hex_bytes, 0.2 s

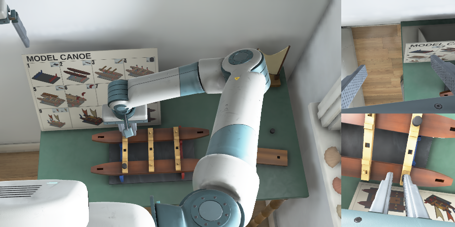R -133 1253 505, -1 100 0, -100 -1 -6, 21. L -480 1002 669, 0 100 0, 99 0 15, 128. Base. Camera 1362, 0 91 41, 100 0 0

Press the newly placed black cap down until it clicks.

8057FD831800800800D417F57FF7F9800800800000800800800
